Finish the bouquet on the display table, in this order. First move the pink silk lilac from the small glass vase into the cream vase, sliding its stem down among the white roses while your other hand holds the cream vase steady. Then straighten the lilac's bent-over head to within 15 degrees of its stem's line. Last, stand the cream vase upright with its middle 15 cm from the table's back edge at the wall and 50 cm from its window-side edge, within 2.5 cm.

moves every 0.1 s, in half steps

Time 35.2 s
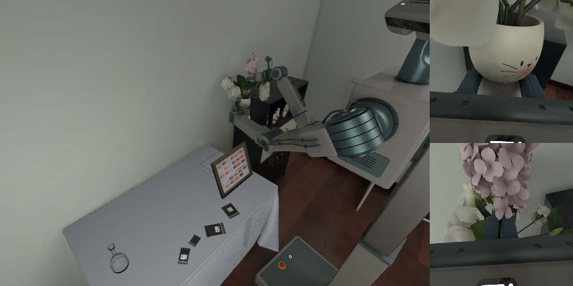C536 R548613572433536565572512568003e628650481 L550660575538516591593500462053e564636442

R495492468535502490500
R493494471533502491500
R495494472529502491500
R496496480519500494500
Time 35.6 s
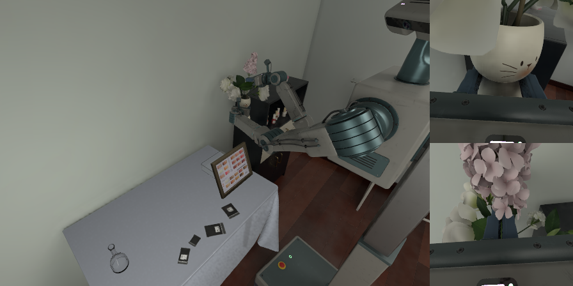C536 R547612568435528571573496568003e626653472 L550660575538515591593500462053e564636442

hold
R498500500498500496500
R497500508487500495500
R493500515479500494500
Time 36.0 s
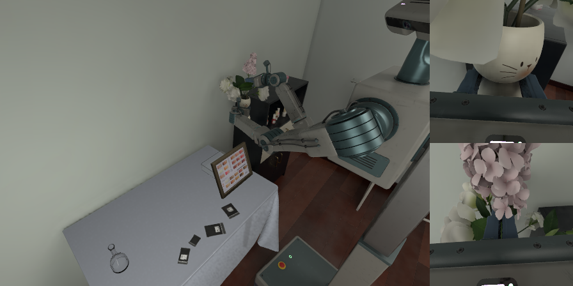C536 R547612568436528572573493568003e625653471 L550660575537515591593500462053e564636442

R492500517475500493500
R492500517473502493500
R491500515475502493500
hold
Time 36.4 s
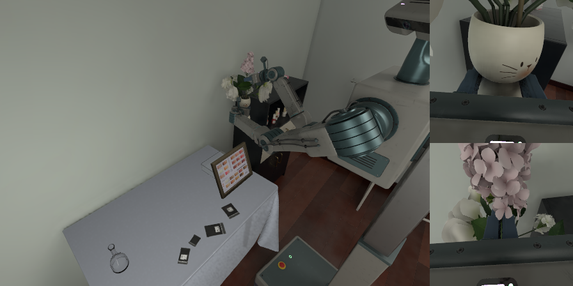C536 R545613571438540567573500568003e623648478 L550660575537515591593500462053e564636442

R498496502490500497500
hold
hold
hold
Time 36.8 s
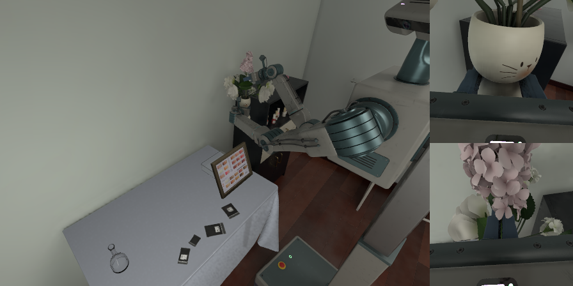C536 R545613572438543566573502568003e623646481 L550660575538516591592500462053e565636442

R502496496
hold
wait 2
R504496498
hold
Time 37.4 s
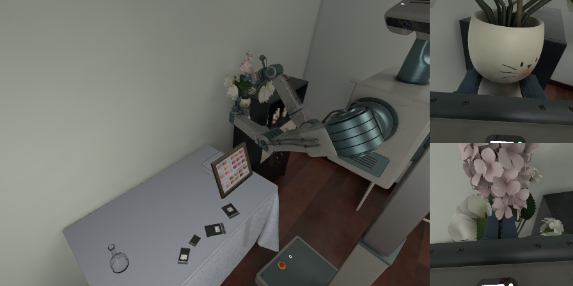C536 R545613572438543565573502568003e623646481 L550660575538516591593500462053e564636442

hold
hold
hold
R502496496500500500515 L501492494
hold
